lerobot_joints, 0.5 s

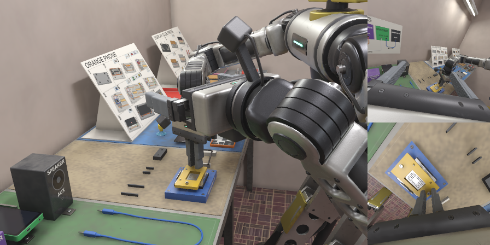R joints 70 26 -87 114 -109 91 39, 343 -48 48, 0 0 -100, 74 -68 0, 14. L joints -9 41 50 128 -58 75 -33, 334 289 332, 55 -83 -7, -83 -56 5, 110. Torso joints 396. Base. Camera 316 776 466, 6 -94 -35, -100 -4 -5
{"right_j1.pos": 69.9, "right_j2.pos": 26.2, "right_j3.pos": -87.1, "right_j4.pos": 113.9, "right_j5.pos": -108.8, "right_j6.pos": 91.5, "right_j7.pos": 39.5, "right_grip.pos": 13, "left_j1.pos": -9.5, "left_j2.pos": 41.0, "left_j3.pos": 50.0, "left_j4.pos": 127.9, "left_j5.pos": -58.0, "left_j6.pos": 75.1, "left_j7.pos": -32.8, "left_grip.pos": 100, "t1.pos": 396.4, "forward.pos": 0.0, "left.pos": 0.0, "turn_left.pos": 0.0}

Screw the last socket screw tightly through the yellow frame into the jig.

{"right_j1.pos": 75.4, "right_j2.pos": 26.1, "right_j3.pos": -92.9, "right_j4.pos": 114.0, "right_j5.pos": -105.8, "right_j6.pos": 86.8, "right_j7.pos": -26.2, "right_grip.pos": 13, "left_j1.pos": -9.5, "left_j2.pos": 41.0, "left_j3.pos": 50.0, "left_j4.pos": 127.9, "left_j5.pos": -58.0, "left_j6.pos": 75.1, "left_j7.pos": -32.8, "left_grip.pos": 100, "t1.pos": 396.4, "forward.pos": -0.1, "left.pos": 0.0, "turn_left.pos": 0.0}
